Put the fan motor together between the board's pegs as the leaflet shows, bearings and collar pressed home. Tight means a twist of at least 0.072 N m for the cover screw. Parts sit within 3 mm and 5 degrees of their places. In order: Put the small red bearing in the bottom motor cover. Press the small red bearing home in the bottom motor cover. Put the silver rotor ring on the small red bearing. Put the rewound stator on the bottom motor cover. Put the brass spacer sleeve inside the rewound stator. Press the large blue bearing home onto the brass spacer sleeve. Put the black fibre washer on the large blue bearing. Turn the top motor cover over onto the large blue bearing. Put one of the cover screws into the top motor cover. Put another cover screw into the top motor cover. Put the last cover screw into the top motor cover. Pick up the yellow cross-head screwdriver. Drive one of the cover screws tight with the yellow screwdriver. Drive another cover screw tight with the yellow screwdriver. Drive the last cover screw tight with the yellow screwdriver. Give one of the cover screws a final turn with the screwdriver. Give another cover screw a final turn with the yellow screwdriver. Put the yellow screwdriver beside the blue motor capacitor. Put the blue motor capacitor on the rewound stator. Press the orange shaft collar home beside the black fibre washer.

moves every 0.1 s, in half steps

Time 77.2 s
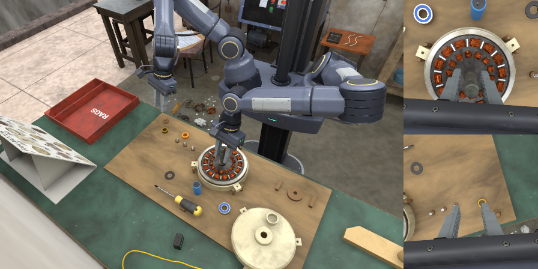C549 R450662424478596480433500574033e458587512 L504682379480596480428500569031e584604359

R489558527500510500500 L501422502
R485574532500512500500 L503402498500500500503e520460515
R489580527500510500500e475536502 L517404479497498499500e533462514
R495578518e472542498 L532424459497494499500e549470508
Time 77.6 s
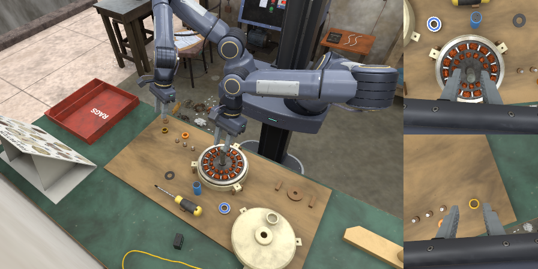C549 R446677431477596482439500579043e455592513 L505664377480596479428500569033e589596362

R500568507e473542492 L550456435498490501500e566480501
R502556503e476536490 L562482417498488501500e574490495
R503540501 L569498409498486501500e577498496
R503528501 L568500412498486501500e574500498
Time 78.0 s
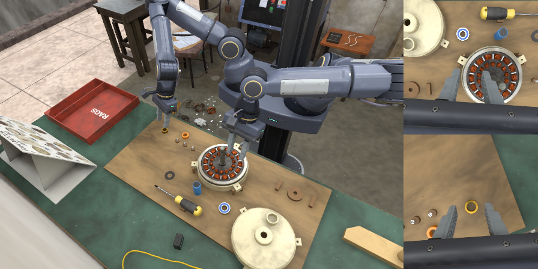C549 R446690431477596482439500579043e450599512 L516658361481595476422501563034e604593362

R502514503 L569500409497486502500e572502502
L567498411497486502500e565502504
R501498502 L569498409497486502500e559504505
L567498413498486501500e555506506
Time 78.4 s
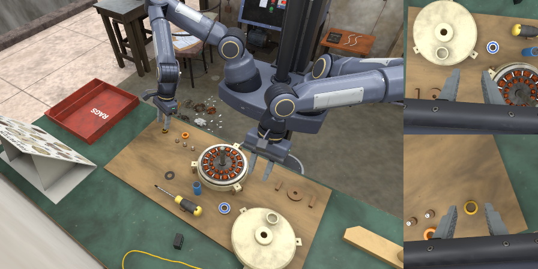C549 R446692432477596482439500579043e449600511 L528658345482595473417500556034e618593363

L567500411498486501500
L566498412497486502500
L561500422497488502500
L553502432497490499500
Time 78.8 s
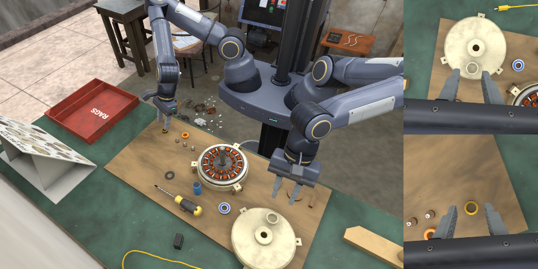C549 R446692431477596482439500579043e449600511 L543658324484594470412500547034e627595365

L534510455498494501500
L519516478498496501500
L510514490
hold
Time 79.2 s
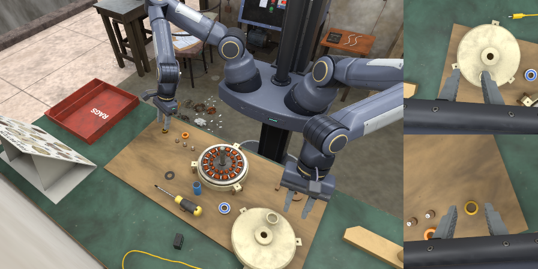C549 R446692431477596482439500579043e449600511 L548661318485594469410500544034e630597364

hold
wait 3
L499498503
hold
hold
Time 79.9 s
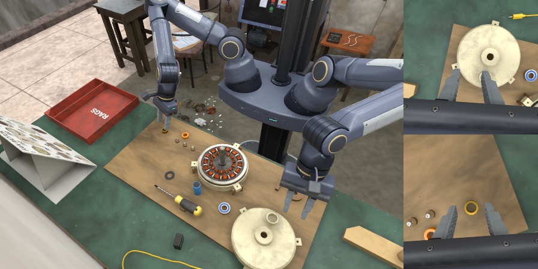C549 R446692431477596482439500579043e449600511 L548661318485594469410500544034e630596364

R503498501
hold
R501500502
R501512502
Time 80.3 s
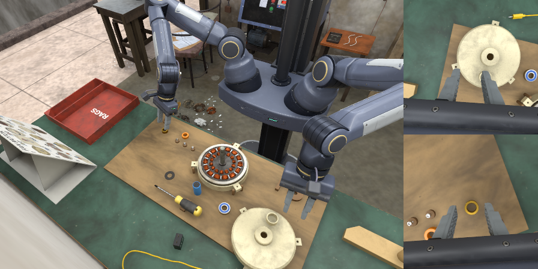C549 R446692431477596482439500579043e449600511 L548661318485594469410500544034e630597364

R501524502498498501500
R501530502
R501530502
R503526501
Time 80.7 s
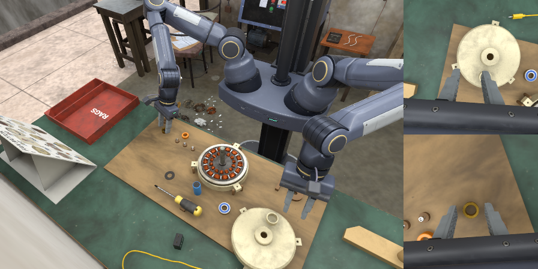C549 R446699431477595481438500579043e447604510 L548661318485594469410500544034e630597364

R503518501
R501510502
hold
hold
R503498501500500500460
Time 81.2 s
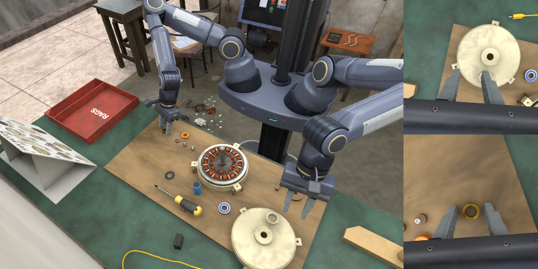C549 R446701431477595481438500579043e446606509 L548661318485594469410500544034e630596364

R503498501500500500460
R501498502500500500460
hold
hold
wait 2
